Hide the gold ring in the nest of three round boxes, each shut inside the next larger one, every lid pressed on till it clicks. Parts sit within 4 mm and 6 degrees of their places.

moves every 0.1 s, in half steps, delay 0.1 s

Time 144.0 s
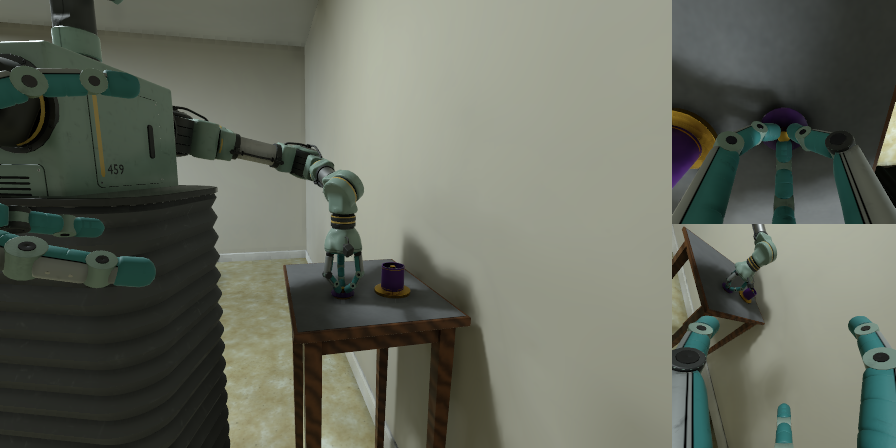C510 R457505311568516572570457444142t500418647i571541647m429541647e355463259 L505571438500600500419500441008t500512646i511493646m491495646e475495500

L506436507497500476500
L524426510496500466500
L544420514496500459500
L566426520498500465500
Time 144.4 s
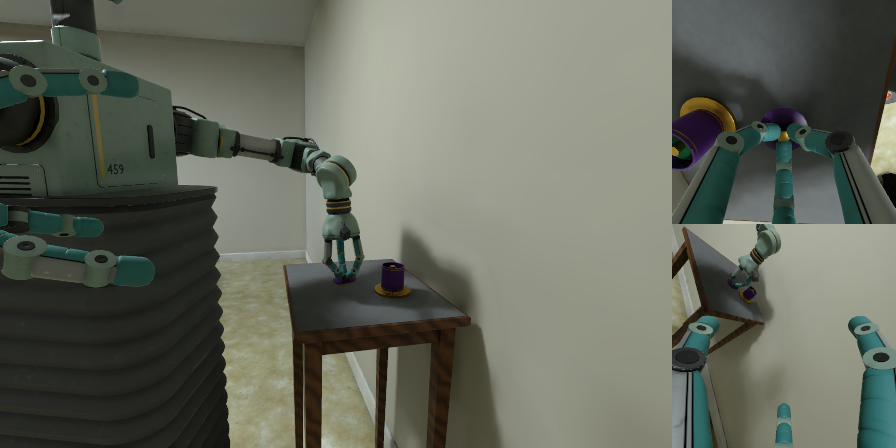C510 R457505311568515572570457444142t500418647i571541647m429541647e355463259 L508560439515599498420511441008t500512646i511493646m491495646e473489505

L585438525500500473500
L596458528501500489500
L600472529502500501500
L593486524504500520500
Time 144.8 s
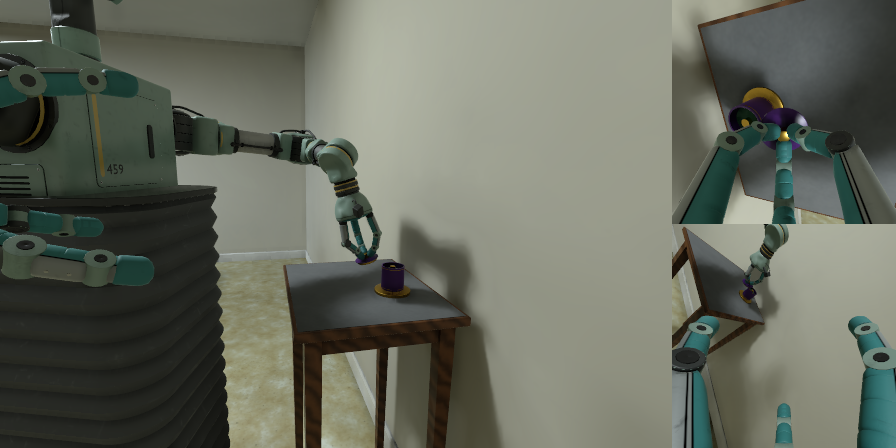C510 R457505311568516572570457444142t500418647i571541647m429541647e355463259 L523550443528596498422522441008t500512646i511493646m491495646e474484505

L579496520503500532500
L556504514502500541500
L536508510499500540500
L516506506500500527500i482513487m517510489
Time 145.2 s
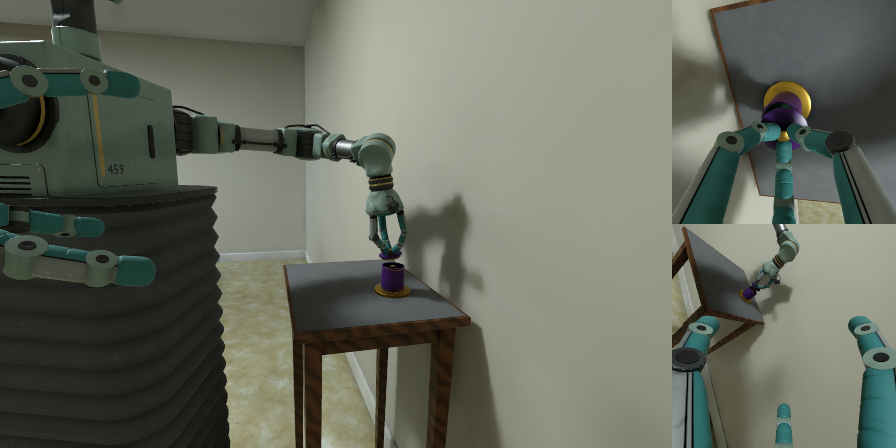C510 R457505311568516572570457443142t500418647i571541647m429541647e355463259 L536550446509600500419507441008t500512646i511493646m491495646e481482493

L505502503
hold
hold
hold
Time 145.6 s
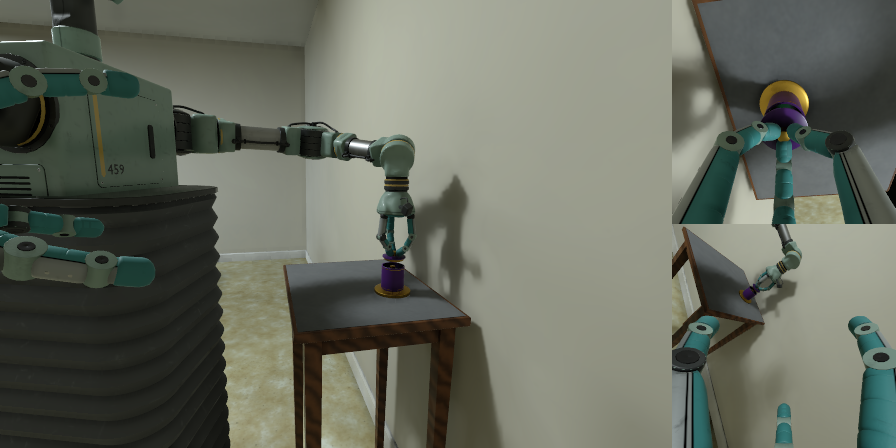C510 R457505311568516572570457444142t500418647i571541647m429541647e355463259 L537551446500600500419500441008t500512646i511494646m491495646e482482490

L499498502
L499502502
L497508503
L495510506
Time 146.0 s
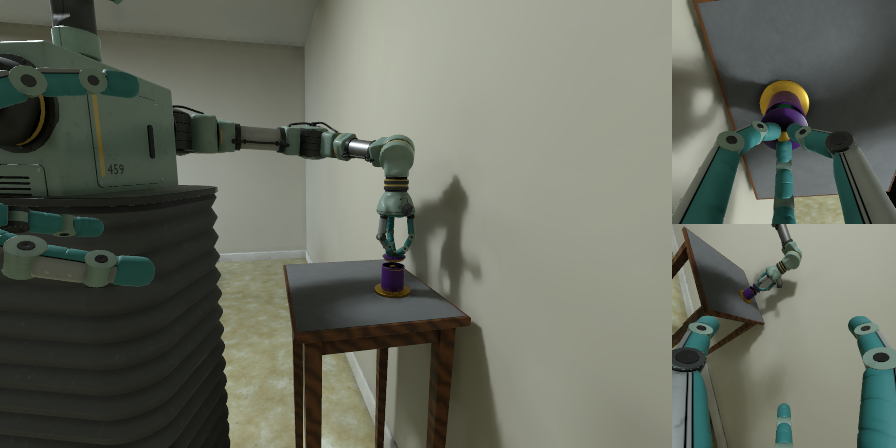C510 R457505311568516572570457444142t500418647i571541647m429541647e355463259 L537552446500600500419500442008t500512646i511494646m491495646e482482490

L495512504
L497512503
L498512501
L498512501
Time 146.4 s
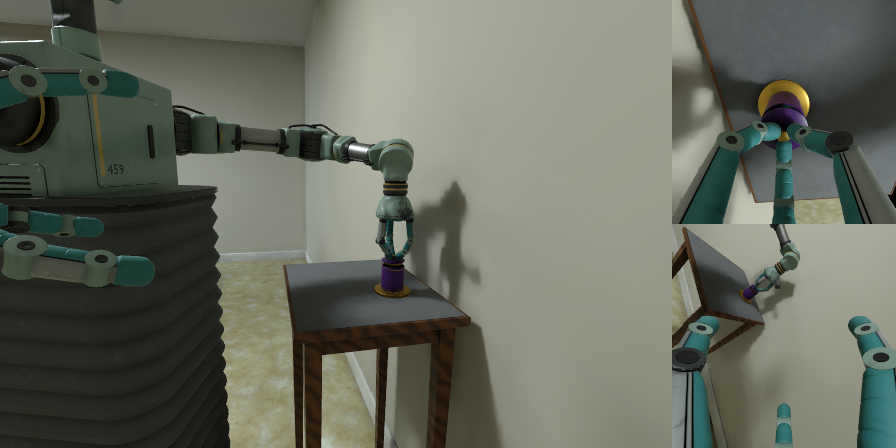C510 R457505311568516572570457444142t500418647i571541647m429541647e355463259 L537554446500600500419500441008t500512646i511494646m491495646e482484490

L498510501
L499510502
L499510502
L499512502
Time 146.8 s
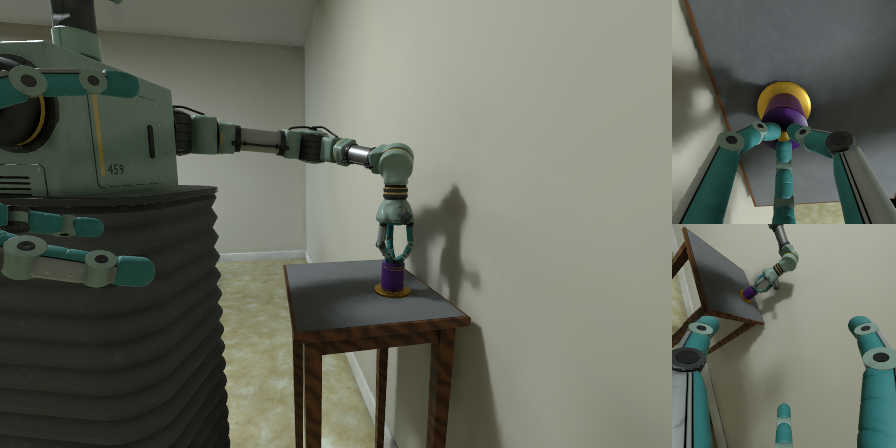C510 R457505311568516572570457444142t500418647i571541647m429541647e355463259 L537557446500600500419500441008t500512646i511494646m491495646e482485490

L499514502e504518493
L499518502
L499522502
L499526502
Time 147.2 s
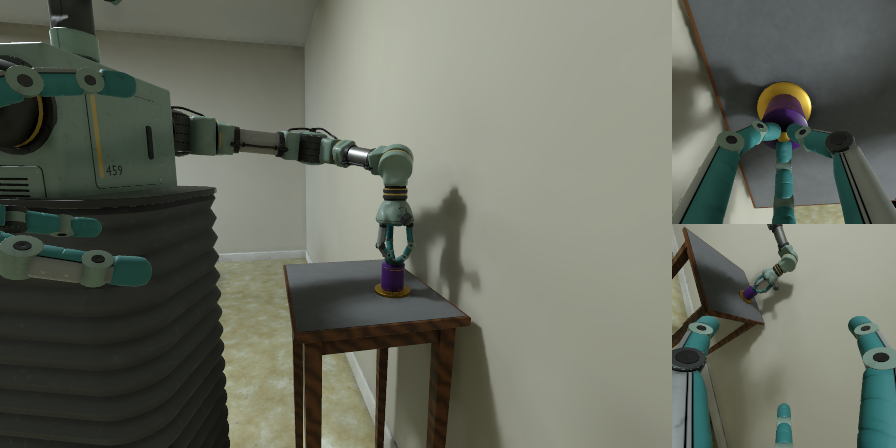C510 R456505311568515572570457444142t500418647i571541647m429541647e355463259 L537557446501600499419500441008t500512646i511494646m491494646e482486489

L501500502500500500500i481511487m519511487
hold
hold
hold
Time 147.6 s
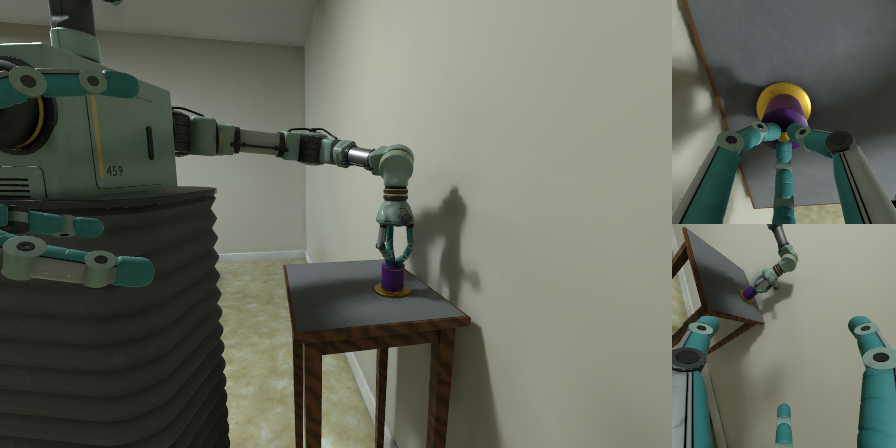C510 R457505311567516572570457444142t500418647i571541647m429541647e355463259 L537557446500600499419500441008t500512646i511494646m491495646e482486489

L499498502
hold
L499500502t500486492i483511489m517510488
L497498503500500500500t500493497i492505496m508505496
Lt500501500i501500500m499500500
Lt500502500i501499500m499499500
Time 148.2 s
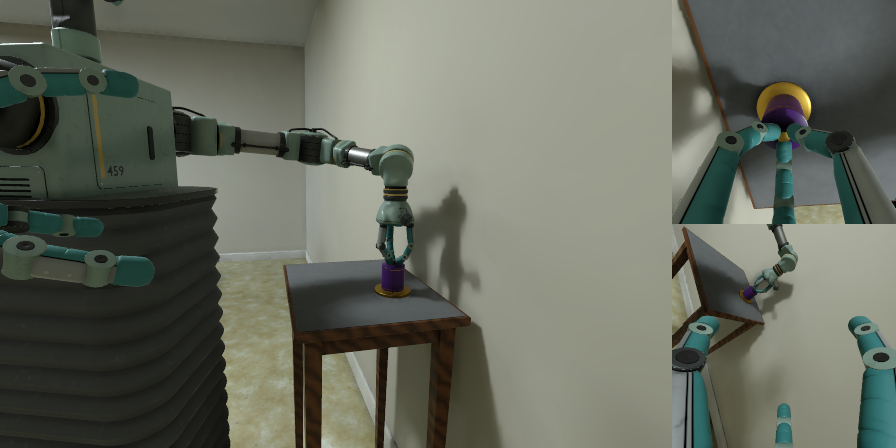C510 R457505311568515572570457443142t500418647i571541647m429541647e355463259 L537557446500600499419500441010t500513646i512493646m490494646e482486490

Lt500503500i502499500m498499500
Lt500504500i503498500m497498500
Lt500507500i506497500m493496500
Lt500507500i506496500m493496500
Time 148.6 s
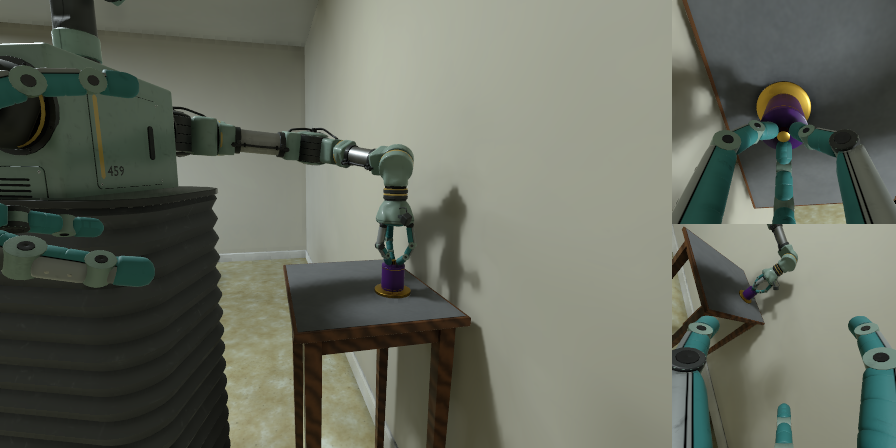C510 R457505311568516572570457444142t500418647i571541647m429541647e355463259 L537557446500600499419500441018t500518646i515491646m487492646e482486490

Lt500506500i504498500
Lt500504500
Lt500501500
Lt500497499i496502499m504502499
Lt500491497i490506495m511506495
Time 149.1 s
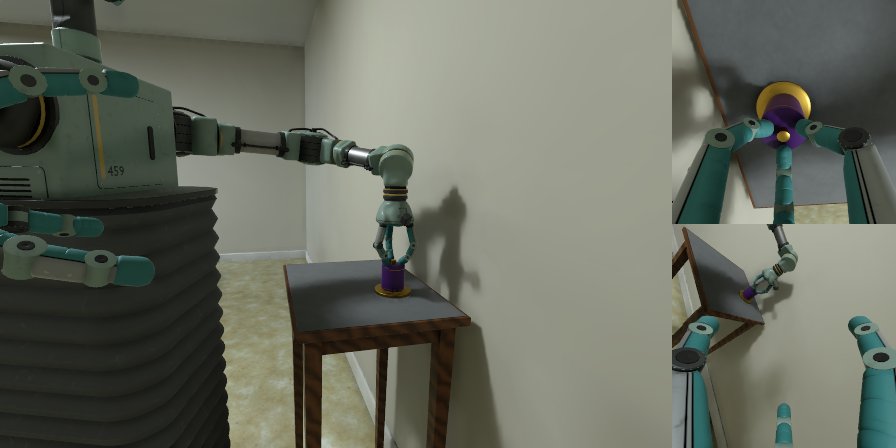C510 R457505311568515572570457444142t500418647i571541647m429541647e355463259 L537557446500600499419500441028t500523646i518489646m482490646e482486490

L499492502t500486494i483510491m517510491
L499486502t500487494i484509491m515509491
L496474501501500496500t500494498i490506495m508505496
L490464501499500490500t500503502i501500501m497498502
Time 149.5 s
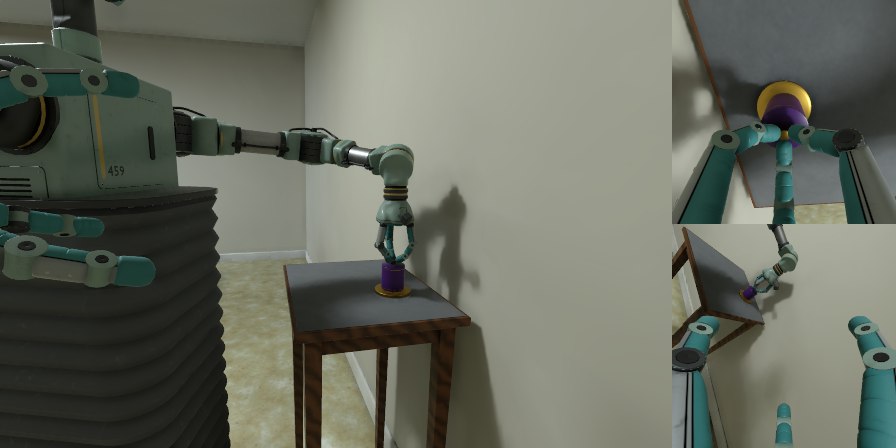C510 R457505311568516572570457444142t500418647i571541647m429541647e355463259 L537556447500600500419500441003t500510641i509495642m493496641e482485490

L479448500499500482500t500515505i512493503m486491505
L463440503499500477500t500511505i510494505m488493506
L445438504500500473500t500513503i515491504m485491504
L430438504500500471500t500503501i505497502m495497502
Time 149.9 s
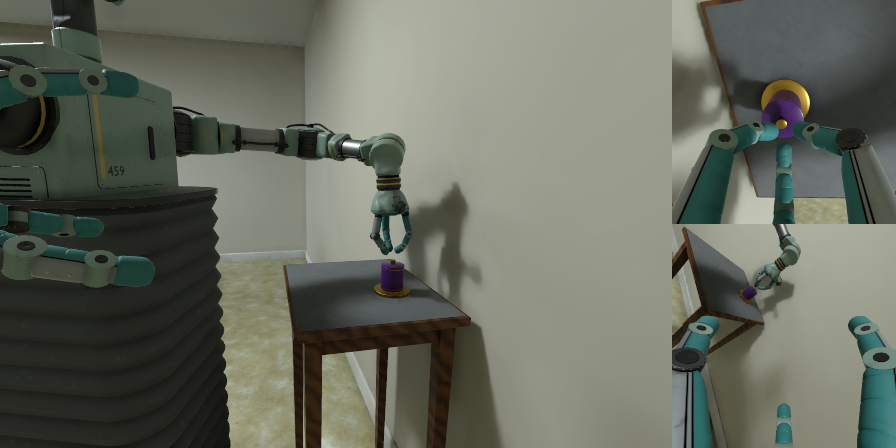C510 R457505311568515572570457444142t500418647i571541647m429541647e355463259 L534548446511599499419509441025t500522646i517490646m483490646e478480499

L416446504500500471500t500509500i509495500m491495500
L409452504500500471500t500501500i501499500m498499500
L411464503498500473500t500508500i507496500m492496500
L423474502499500477500t500501500i502499500m498499500
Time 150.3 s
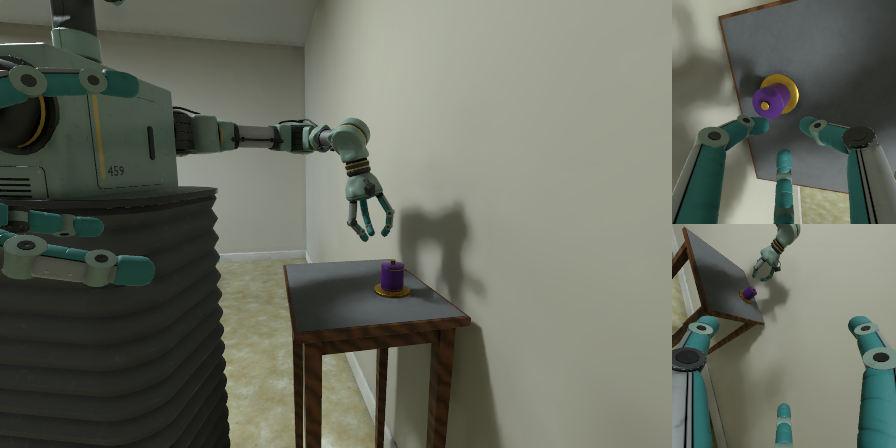C510 R457505311568515572570457444142t500418647i571541647m429541647e355463259 L520538447529596499423523441040t500529647i524486647m476486647e469477511

L440486501499500484500t500508500i507496500m493496500
L456494501498500488500
L473498502
hold
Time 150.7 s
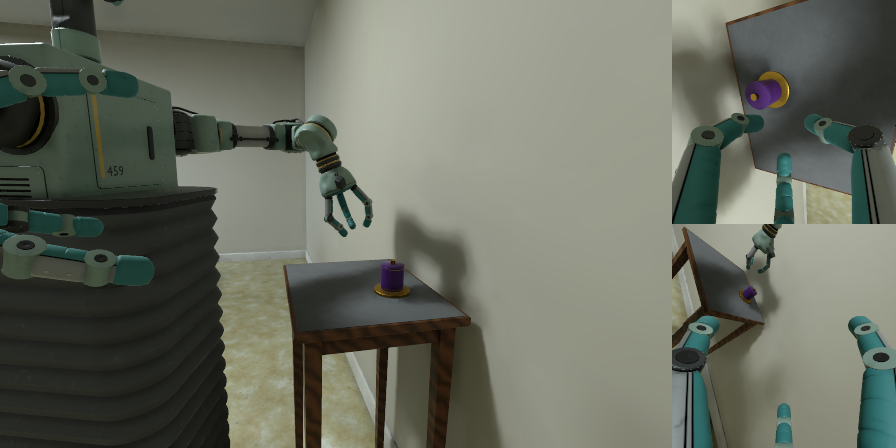C510 R457505311568516572570457444142t500418647i571541647m429541647e355463259 L510536447540592499426531441055t500536647i531482647m469483647e465477515

hold
hold
hold
hold
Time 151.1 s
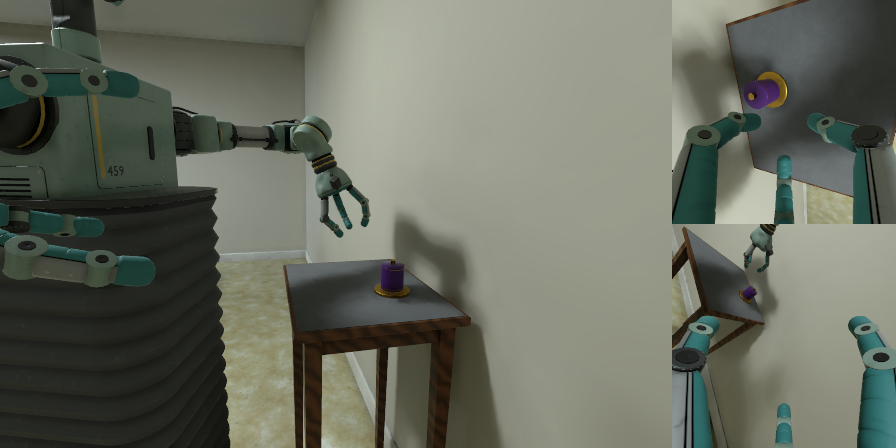C510 R457505311568516572570457444142t500418647i571541647m429541647e355463259 L510536447540592498426531441057t500537647i532482647m468482647e465477515

hold
hold
hold
hold
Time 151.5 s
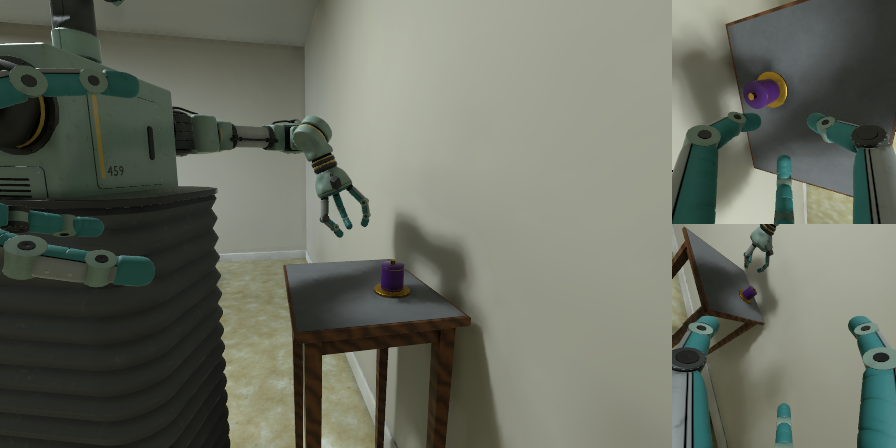C510 R457505311568516572570457444142t500418647i571541647m429541647e355463259 L510536447540592498426531441057t500537647i532482647m468482647e465477515

hold
hold
hold
hold
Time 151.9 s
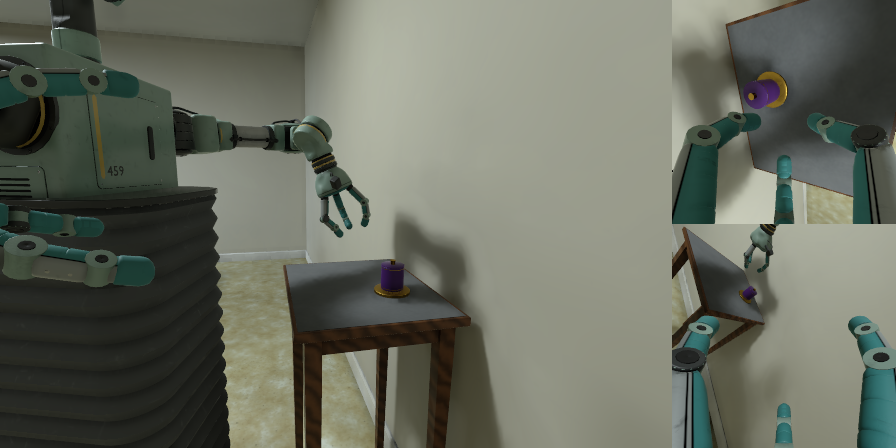C510 R457505311568516572570457444142t500418647i571541647m429541647e355463259 L510536447540592498426531441057t500537647i532482647m468482647e465477515

done
